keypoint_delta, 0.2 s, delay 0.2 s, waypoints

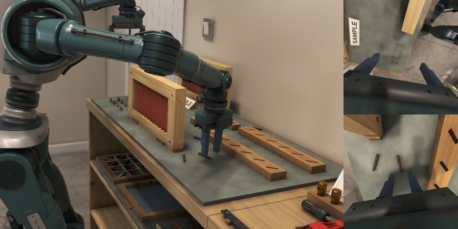R 133 438 1178, -3 100 3, 79 1 62, 36. L -167 212 1682, 0 100 0, -88 0 -47, 110. Base. Camera 484, 1 27 96, 100 -4 0

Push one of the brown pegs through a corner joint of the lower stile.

R502504500513500510487500490 L500499500498500502499501500 B500500500
